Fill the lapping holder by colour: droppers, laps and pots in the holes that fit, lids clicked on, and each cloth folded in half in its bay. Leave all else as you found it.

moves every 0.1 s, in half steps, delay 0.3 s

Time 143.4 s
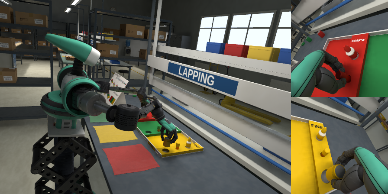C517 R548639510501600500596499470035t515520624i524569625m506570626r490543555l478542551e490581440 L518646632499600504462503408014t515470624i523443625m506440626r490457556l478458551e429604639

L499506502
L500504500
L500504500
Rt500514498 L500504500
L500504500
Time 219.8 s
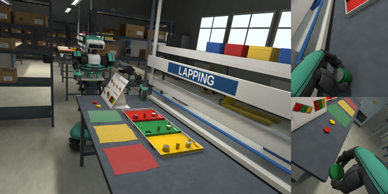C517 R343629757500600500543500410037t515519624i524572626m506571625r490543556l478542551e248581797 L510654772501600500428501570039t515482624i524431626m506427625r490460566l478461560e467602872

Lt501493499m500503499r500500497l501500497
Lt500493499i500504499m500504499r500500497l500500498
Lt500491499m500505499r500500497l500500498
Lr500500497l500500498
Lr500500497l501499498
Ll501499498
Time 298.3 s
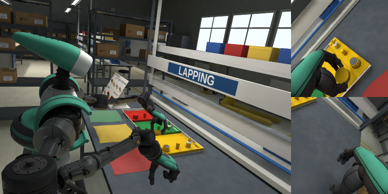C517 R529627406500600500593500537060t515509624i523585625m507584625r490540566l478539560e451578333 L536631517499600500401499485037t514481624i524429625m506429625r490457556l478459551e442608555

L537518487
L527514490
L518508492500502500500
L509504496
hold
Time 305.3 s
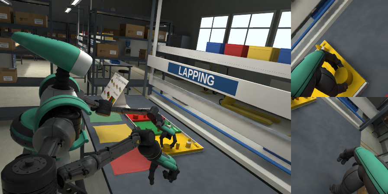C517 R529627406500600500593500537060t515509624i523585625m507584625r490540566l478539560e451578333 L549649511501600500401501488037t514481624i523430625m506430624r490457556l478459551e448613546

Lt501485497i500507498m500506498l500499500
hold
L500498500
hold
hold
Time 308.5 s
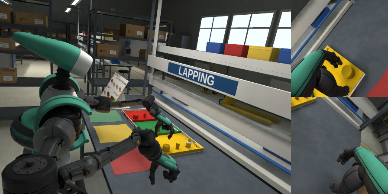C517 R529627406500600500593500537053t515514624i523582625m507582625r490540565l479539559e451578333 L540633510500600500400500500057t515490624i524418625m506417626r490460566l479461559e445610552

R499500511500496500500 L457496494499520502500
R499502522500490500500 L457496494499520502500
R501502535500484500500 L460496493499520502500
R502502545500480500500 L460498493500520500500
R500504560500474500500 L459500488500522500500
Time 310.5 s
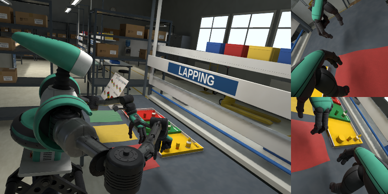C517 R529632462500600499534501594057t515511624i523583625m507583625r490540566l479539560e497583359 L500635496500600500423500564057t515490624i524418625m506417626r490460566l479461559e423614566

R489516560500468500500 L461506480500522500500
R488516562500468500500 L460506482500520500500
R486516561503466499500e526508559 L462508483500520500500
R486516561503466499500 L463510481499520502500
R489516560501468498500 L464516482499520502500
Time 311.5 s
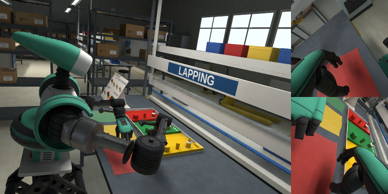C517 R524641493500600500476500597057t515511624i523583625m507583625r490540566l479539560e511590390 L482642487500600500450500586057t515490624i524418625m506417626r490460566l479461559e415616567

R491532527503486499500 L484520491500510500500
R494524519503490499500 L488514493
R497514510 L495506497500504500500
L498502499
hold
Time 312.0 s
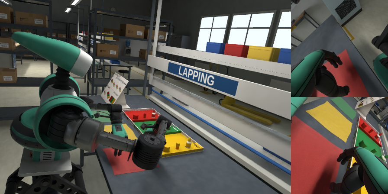C517 R521649503500600500460500592057t515511624i523583625m507583625r490540566l479539560e512595402 L476648484500600500459500591057t515490624i524418625m506417626r490460566l479461559e412618567

hold
R500502500 L500502500
R500506500 L500508500
R500512500e502496501 L499514502
R500516500e501500503 L498518503e495498504
R499522502 L498524503
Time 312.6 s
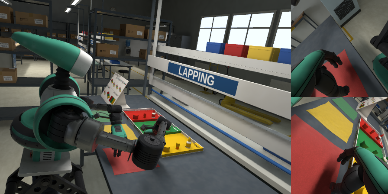C517 R521650503500600500460500592057t515511624i523583625m507583625r490540566l479539560e512596402 L476649484500600500460500592057t515490624i524418625m506417626r490460566l479461559e412618567

R499524502 L501526503
R497522501 L501526503
R497520501 L499522502
R499516502498500499500 L499516502
R500510500 L499510502502500501500
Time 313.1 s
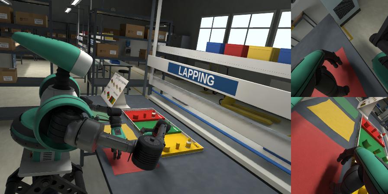C517 R521655503500600500460500592057t515511624i523583625m507583625r490540566l479539560e512597403 L476654485500600500460500592057t515490624i524418625m506417626r490460566l479461559e410619567

R500504500
L500502500
L500500500
hold
hold
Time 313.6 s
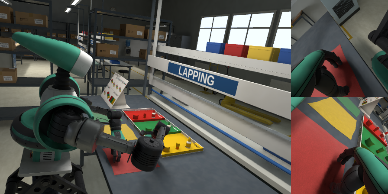C517 R521658503500600499460501592057t515511624i523583625m507583625r490540566l479539560e511598404 L476657485500600500460499592057t515490624i524418625m506417626r490460566l479461559e410620567

R500500500 L500500500
R500504500 L500502500
R500506500 L500506500
R498506499 L500506500
R498506499 L500506500
R500506500 L498506499
R500508500 L498508499
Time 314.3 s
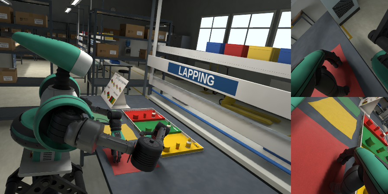C517 R521659504500600499460501592057t515511624i523583625m507583625r490540566l479539560e511599404 L476658485500600500460499592057t515490624i524418625m506417626r490460566l479461559e409620567

R500506500 L500508500
R500508500m500500501 L500506500
L500506500m500499500
Li500499500
Ri501500500m500501501 L501506503
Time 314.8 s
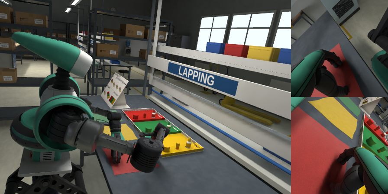C517 R521660504500600500460500592057t515511624i523583625m507582625r490540566l479539560e511600404 L476660485500600500460500592057t515490624i524418625m506418625r490460566l479461559e409620566

Lt501499500
Rm499502501 Lm501498501
Li499499501
Rt500504501i500497501m500498501 Lt500497500i499503501m500502501
Rt500506500i500495500m500496500 Lt500495500i500505500m500505500
Rm500495500
R501508498t500505500i500495500 Lt500495500i500505500m500505500
R501506498t501500500i500495500m500499500 Li500505500m500505500
Rt500499500i500495500 Lm500505500
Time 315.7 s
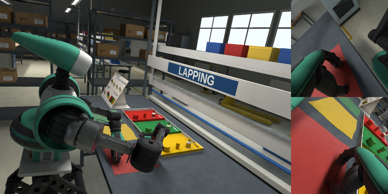C517 R521660504500600500460500592054t515511625i524579625m506581625r490540566l479539560e511600404 L476660485500600500460501592053t515487625i524419626m506419625r490460566l479461559e409620566

Ri500495500 Lt500496500i500506500m500505500
Ri500494500 L498506503t500496500m500505500
R502508497 Lm500506500
Rt500501500i500499500 Lt500495500i499506500
Rt501514499i499493499m500494499r500500499l500500499 Li499506500m500503500
Rt502526496i498486497m500488498r500500497l500500497 Lt500495500i499507500m500501500
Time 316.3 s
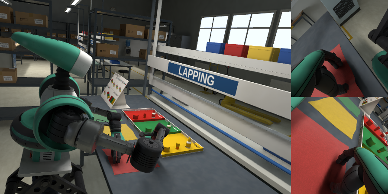C517 R520660504500600500460500592052t515511624i524576626m506580625r490540566l479539560e511600404 L476660485500600500460501592046t515483625i524422626m506423626r490460566l479461559e409620566

Rt503535492i498481496m499484496l501500497 Lt500495499i500505499
Rt503530491i498480495m499485496r500500497 Lt500495499i500503499
Rt502520493i499484496m500488497r500500497l501501498 Lt500495500
Rt500510497i499489498m500491499l500500498 Li500502499
R500504500t500509497i499489498m500493499r500500497l500500498 L500506504502500501500i500501500
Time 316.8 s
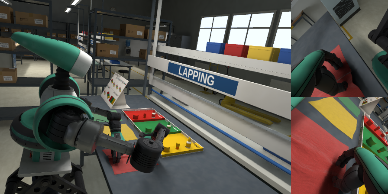C517 R520661504500600500460500592012t517538620i523563623m506567622r490540564l479539557e511600404 L476660485500600499460501592038t515477624i524423626m506425626r490460566l479461559e409620566

Rt500511496i499487497m500493499r500500497l500500498 Lt500496500
Rt501514494i498486496m500492498l500501498 Lt500495500m500501500
R501508498t501516493i498485495m500492497r500501497l500501498
Rt501517492i497485494m499492497l500501498 Lt500494500
Rt501519492i498484494m499492497
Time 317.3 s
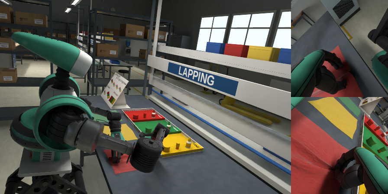C517 R521661504500600500460500592000t518543619i523556624m506557621r490540559l479540554e511600404 L476660485500600500460500592035t515474625i524424626m506423626r490460566l479461559e409620566

R500508496r500501499l500501499 L500506500t500498499i500501500
R502508497m500492497l500501499 Lt501486496i499508499m500508498r500500499l500500499
Rt502520490i496484494m500492497r499501499 Lt503474490i498514497m499514496r500500497l500500497
Rt502521490i495485494m500491497r499501499 Lt504468486i498518496m499517495
R499506497 Lt503478489i498516496r500500497
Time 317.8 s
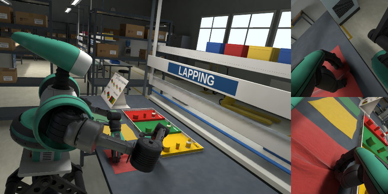C517 R521660504501600500460500592000t517543621i525554625m505553621r490541557l478541552e511600404 L476660486500600500460500592033t515472625i524424626m506423626r490460566l479461559e409620566

Rt502519491i494488495m499492497r500501499 Lt501489495i499510498m500507498r500500497l501499498
R499508497i495487495 L502504501l501499498
Rt503520490i495486494m500492496r500501500 Lt501489495i499511497m500507498r500500497l501499498
R501508498 L501506503t501488494i499511496m500508497r500500497l500500498
Ri493489495 Lt501487494i499512497m500509497l500500498
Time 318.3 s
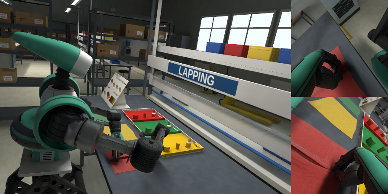C517 R521660504500600500460500592000t515547620i523550624m505549621r490542556l478542551e511600404 L476660485500600500460500592000t517448617i523435624m506437622r490460562l479460555e409620566

Rt502521489m498492496 Lr500499497l500500498
Ri493487494 Li499513496l500499498
Ri494485493 Lt501486493m500510496
Ri495484492m499492496 Li499514496r499499499
hold
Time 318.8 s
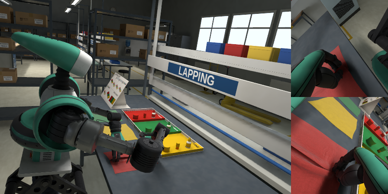C517 R521660503500600500460500592000t516547621i524549625m507549622r490543556l478542551e511600404 L476660485500600500460500592000t517448618i523436625m506437624r490459558l479460552e409620566

R500506500t503521489 Lt501485493r499498499
Ri494484493 L497506501t501485492m500510495
hold
Rt502522489 Lt501484492i498515495m500511495
Rt502523488i493484492m498493496
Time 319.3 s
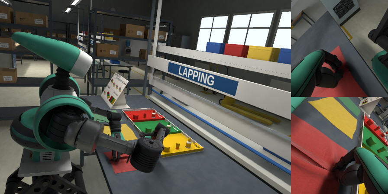C517 R521660504500600500460500592000t517547621i525549625m507546621r490543556l478542551e511600404 L476660485500600499460501592000t518448619i524436625m506438624r490458556l478459551e409620566

R501506498
hold
L498504499
L498506499
Rm499492496
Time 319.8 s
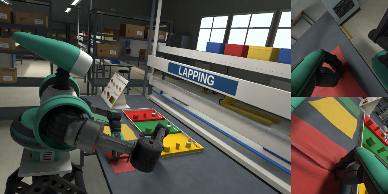C517 R521660504500600500460500592000t516548621i525548625m506546621r490543556l478542551e511600404 L476660485500600500460500591000t518447619i524435625m506439623r490457556l478459551e409620566

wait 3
Rt504520489m501494497
R502506497 L498504499
R502502497500500500500 L498502499
R502498497 L498496499
R501492498 L498492499
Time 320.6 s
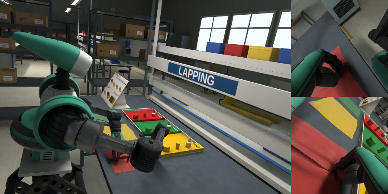C517 R520660504500600500460500592000t515551620i525548625m504545621r490543556l478542551e511600404 L476660485500600500460500591000t519447619i524435625m506439623r490457556l478459551e409620566

R501492498 L498492499t500484491i497516494
hold
Li497517494m499509496
hold
hold
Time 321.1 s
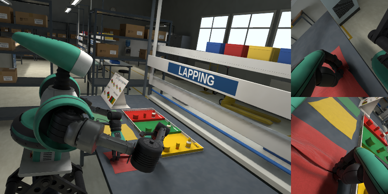C517 R521659503500600500460500592000t515551620i525548625m504544621r490543556l478542551e511599403 L476659485500600500460500592000t518447619i524435625m506440623r490457556l478459551e409620567

hold
R500498500 L500498500
R500496500
R498492499 L500494500
R498490499 L500494500
R498488499 L500492500
R498488499 L500490500
R498488499 L500490500
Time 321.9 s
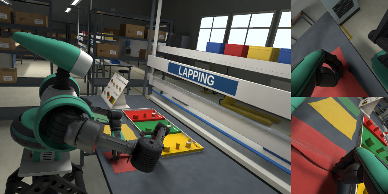C517 R520658503500600500460500592000t516551620i525548625m504544621r490543556l478542551e511599403 L476658485500600500460500592000t518447619i524435625m505441623r490457556l478459551e409620567

R500490500t503516491i495489494m501496497r500501499l500500499 L500492500
R500492500t501508495i497493497m501499500r500501498l500501498
R500494500t499500499i499497499m500503502 L500496500
R498496499t497492502i500499500m500508506r500501498l500501499
Rt497492502i499500500m500509506r500499501l501499502
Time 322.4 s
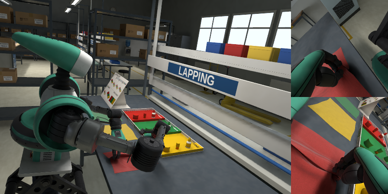C517 R520656503500600500460500592000t516551620i525548625m505544621r490543556l478542551e511598403 L476656486500600500460500592000t518447619i524435625m505441623r490457556l478459551e410619567

Ri499500500r500498503l501498503
Rt497494501r500498505l501498504
Rt497494501m500507504l501499503
Rt497491501i502503500m499510504 L500498500
R500498500t496480503i502514503m499518506r500500503l500500502 L500496500
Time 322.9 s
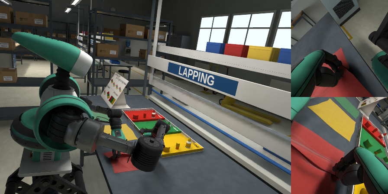C517 R520655503500600500460500592000t516548621i525550626m505544621r490543555l478542551e511598403 L476656486500600500460500592000t518447619i524435625m505441623r490457556l478459551e410619567

Rt496469503i503526503m499530506r500500504l501497503 L500494500
R500496500t497468502i501529501m499530504r500500504l500499505 L498490499
R500496500t500481500i499519499m501520500r500500502l500499504 L498488499
R500494500t501492500i498504498m501509499r500500502 L498486499
R500494500i498503498l500500502 L498484499
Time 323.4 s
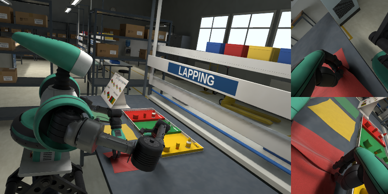C517 R520655503500600500460500592026t512525623i527566629m504566627r490542562l479539556e512598403 L476655486500600500460500592000t518447619i524435625m505441623r490457556l478459551e410619567

R500494500m501500499 L498482499
R498496499t501501501r500499501 L498482499
R498496499i499501499 L498484499
R501494498r500499501 L498484499
R501494498t501501501i499499499m501500500r500499501 L498484499
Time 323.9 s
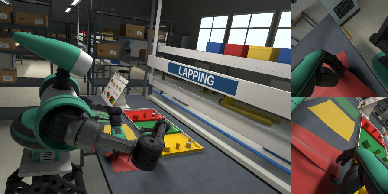C517 R520654503500600500460500592052t513512623i525580627m505580626r490542564l478539560e512597403 L476651485500600500460500592000t518447619i524435625m505441623r490457556l478459551e411618567

R500494500 L498484499
L498486499
R500496500 L500488500
L500492500
L500494500
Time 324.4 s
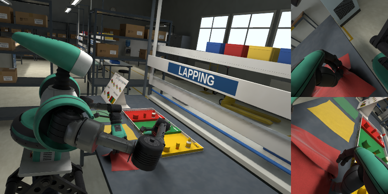C517 R520652503500600500460500592050t514514624i524579625m507579626r490540566l478539560e512597402 L476647485500600500460500592000t518447619i524435625m505441623r490457556l478459551e412617568

hold
hold
hold
R496500500t501505500i500495500m500495500
R492500498
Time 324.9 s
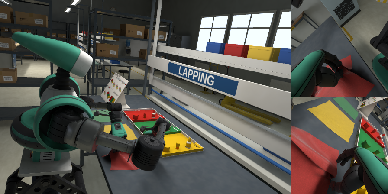C517 R520652503500600500460500592050t514514625i524579625m507579626r490540566l478539560e512597402 L476646485500600500460500592000t518447619i524435625m505441623r490457556l478459551e412617568

R486502497i500495500m500494500
R483504497502500501500t500504500i500497500m500496500
R479506497t500507499i499496500m500496499r500500499l501500499
R477506496t500501500i500499500m500499500r499500500l501500500
R479510497t500505499i500497499m500497499r500501500l500500499
R486514497t500499500i500501500m500501500r500500501l500500501
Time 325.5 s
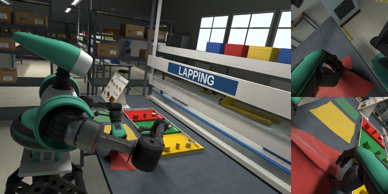C517 R517653503500600500460499592036t515521624i524572625m507572625r490540566l478539560e511597401 L476646485500600500460500592000t518447619i524435625m505441623r490457556l478459551e412617568

R492518498l500500501
R498516499l501500500
R500514500
R500510500
hold
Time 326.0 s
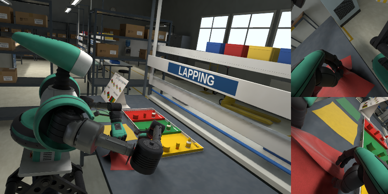C517 R514657502500600501460499592035t515522624i523572625m507572625r490540566l479539560e511599400 L476646485500600500460500592000t518447619i524435625m505441623r490457556l478459551e412617568

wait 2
R500500500
R500502500
R500504500
R500504500
R499504502
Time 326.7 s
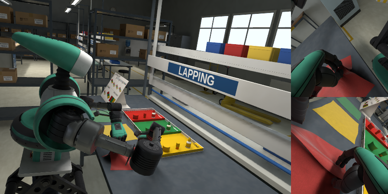C517 R514658502500600501460499592035t515522624i523572625m507572625r490540566l479539560e511600400 L476646485500600500460500592000t518447619i524435625m505441623r490457556l478459551e412617568

R499504502
R498504499
R498506499
hold
R500502500
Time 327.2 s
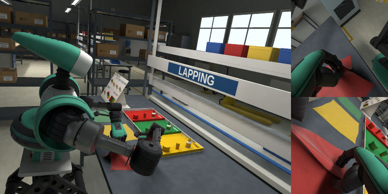C517 R514659502500600501460499592035t515522624i523572625m507572625r490540566l479539560e511600400 L476646485500600500460500592000t518447619i524435625m505441623r490457556l478459551e412617568

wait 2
Rt500496500i500503500m500503500
R500500500t500491500i500509500m500509500
R500502500t500486500i500514500m500514500
R500504500t500483500i500517500m500517500
R500506500t500480500i500516500m500517500
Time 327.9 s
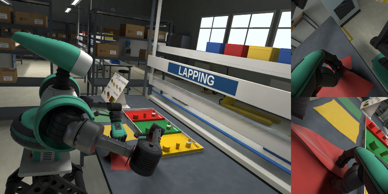C517 R514660502500600501460499592038t515520624i523574625m507574625r490540566l479539560e511601400 L476646485500600500460500592000t518447619i524435625m505441623r490457556l478459551e412617568

Rt500479499i500512500m500513500
Rt500481498i500507500
Rt500485497
Rm499504500
Rt500501501
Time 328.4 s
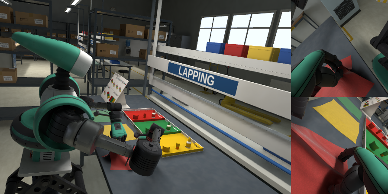C517 R513660503500600500460500592084t515497625i524597626m507595625r490540566l479539560e511601400 L475646485500600500460500592000t518447619i524435625m505441623r490457556l478459551e412617568

Rt500507502m499503501
Rt500508502
Rt500507501m499504501
hold
Rt500504501
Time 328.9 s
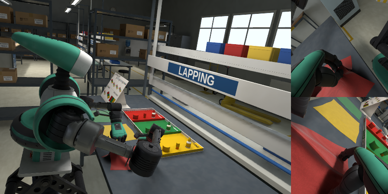C517 R514661502500600501460499592092t515491624i523599626m507597625r490540566l479539560e510601400 L475646485500600500460500592000t518447619i524435625m505441623r490457556l478459551e412617568

R499504502t500504501
Rm499504500
hold
Rm499505500
R499502502
hold
Rt501503500m500504500
R499504502
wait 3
